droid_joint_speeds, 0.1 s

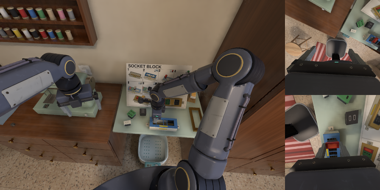R joints 13 33 17 115 -46 42 -31, 436 -210 880, 0 0 -100, 94 -35 0, 43. L joints -31 17 -9 97 -17 74 28, 438 122 1094, 0 0 -100, 0 -100 0, 110. Torso joints 533. Base. Camera 80 -23 1546, 62 -19 -76, -28 -96 1

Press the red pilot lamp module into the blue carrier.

[-0.01, 0.01, -0.01, 0.01, -0.01, -0.02, 0.02, 0.70, 0.00, 0.00, 0.00, 0.00, 0.00, 0.00, 0.00, 0.00, 0.000, 0.000, 0.000, 0.00]
